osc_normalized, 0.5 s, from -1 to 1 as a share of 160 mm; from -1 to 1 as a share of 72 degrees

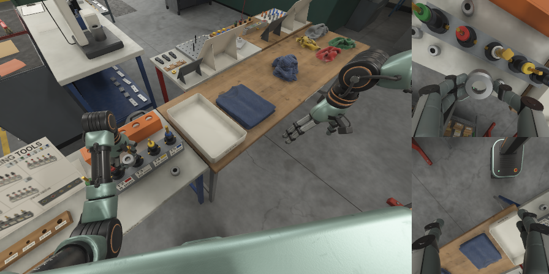R 394 -397 419, 0 0 -100, 0 100 0, 126, tips 0 -75 146, 12 74 147, -12 74 147. L 498 249 244, 0 0 -100, 81 -58 0, 41, tips 0 29 145, 12 -30 147, -12 -29 146. Base. Camera 125 -13 875, 56 -9 -82, -16 -99 0

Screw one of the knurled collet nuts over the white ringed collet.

[0.002, 0.001, 0.000, 0.000, 0.000, 0.000, -1.00, 0.000, 0.000, 0.000, 0.000, 0.000, 0.000, 0.000, 0.000, 0.000, 0.360, 0.098, 0.155, 0.000, -0.002, 0.262, 0.58, 0.000, 0.000, 0.000, 0.000, 0.000, 0.000, 0.000, 0.000, 0.000, 0.000, 0.000, 0.000]
